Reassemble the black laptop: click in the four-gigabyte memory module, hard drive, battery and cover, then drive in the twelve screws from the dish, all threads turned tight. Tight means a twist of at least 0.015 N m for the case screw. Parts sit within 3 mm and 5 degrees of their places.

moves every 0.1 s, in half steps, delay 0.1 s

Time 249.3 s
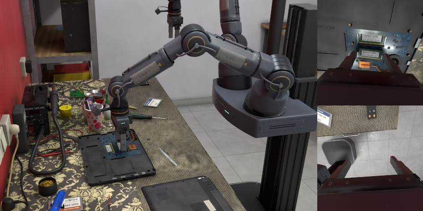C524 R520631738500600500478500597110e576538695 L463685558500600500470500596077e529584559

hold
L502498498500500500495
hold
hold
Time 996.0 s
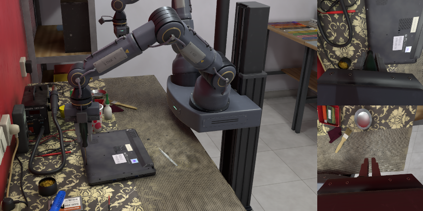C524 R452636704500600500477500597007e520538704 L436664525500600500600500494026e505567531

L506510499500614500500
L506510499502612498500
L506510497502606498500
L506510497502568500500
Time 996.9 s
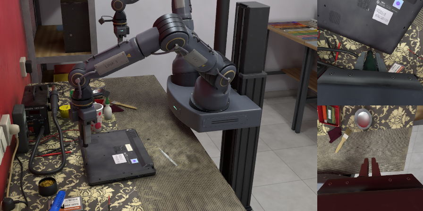C524 R452637704500600500477500597007e520538704 L437663525500600500556500417026e508570525

L502474502500470500500
L500468500500436500500
L502474500500410500500
L500484502498396500500
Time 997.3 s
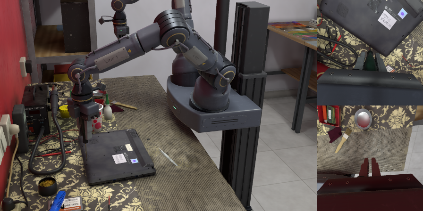C524 R452636704500600500477500597007e520538704 L437658525500600500584500446026e508567528

L500492502498390500500
L500494502500390500500
L500494500500390500500
L500496500500390500500
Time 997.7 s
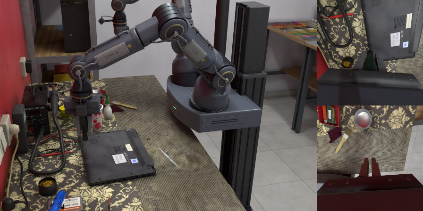C524 R452636704500600500477500597007e520538704 L437657525500600500597500526026e506564534

L500498500500390500500
L502498498500390500500
L502500498500390500500
L502500500500390500500
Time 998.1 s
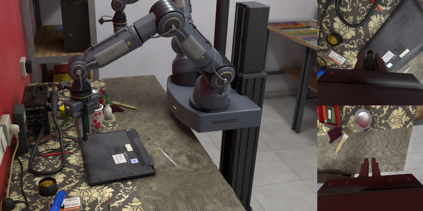C524 R452636704500600500477500597007e520538704 L436657525500600500547500588026e504562538

L502500500500388500500
L502498498500388500500
L502498498500390500500
L504498499500390500500
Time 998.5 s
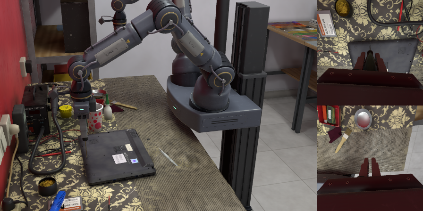C524 R452636704500600500477500597007e520538704 L436657524500600500467500594026e502560544

L504498499500388500500
L504500499500390500500
L504500497498388500500
L504500499498390500500
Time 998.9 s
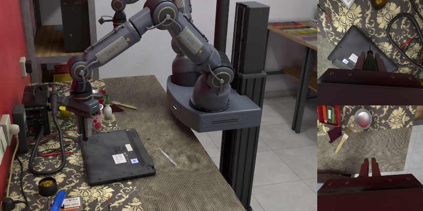C524 R452636704500600500477500597007e520538704 L437657524500600500408500539026e500559550

L504498499500388500500
L506498499500390500500
L504500499500390500500
L504500501500392502500
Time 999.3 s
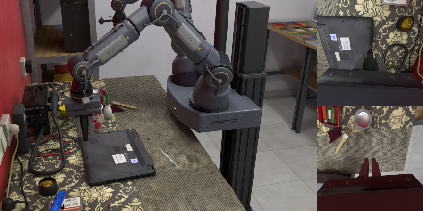C524 R452636704500600500477500597007e520538704 L437658524500600500409500457026e497559556

L504500501500390502500
L504498501500390500500
L504498501500396500500
L502500502500412500500
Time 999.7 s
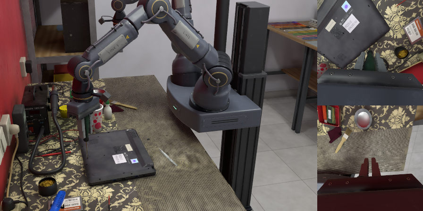C524 R452636704500600500477500597007e520538704 L438658524500600500467500406026e494559562

L502500502500444500500
L502498500500482500500
L504498499498496500500
hold
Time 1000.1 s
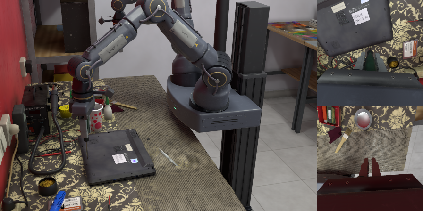C524 R452636704500600500477500597007e520538704 L438658524500600500491500400026e493560565

L502498500
hold
hold
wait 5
L498510500502492500500
